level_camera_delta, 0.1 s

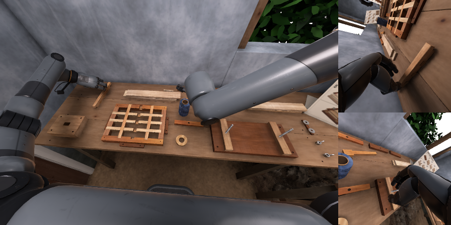R 179 419 288, 12 98 -16, 80 -1 59, 26, tips 17 26 123, 25 68 124, 6 68 125, -13 40 67. L -423 519 567, 6 83 55, -99 0 11, 27, tips 17 -25 124, 25 -68 125, 6 -68 125, -13 -40 67. Base. Head 4 54. Camera 581, 0 81 59, 100 0 0

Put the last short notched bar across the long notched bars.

R500500500t500500500i500500500m500500500r500500500 L504514501500501500501t500500500i500500500r500499499 B500500500 E500500
